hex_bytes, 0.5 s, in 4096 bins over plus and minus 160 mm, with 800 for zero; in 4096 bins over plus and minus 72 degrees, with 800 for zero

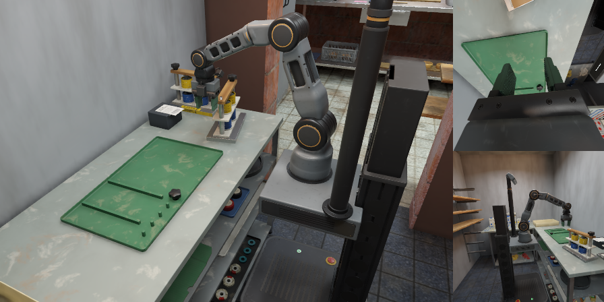R -88 563 1189, 1 100 1, 93 0 -36, 53. Base. Camera 1575, -1 55 84, 100 2 0

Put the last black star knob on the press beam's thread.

2AB81BA2D80F7F74C56ED800800800
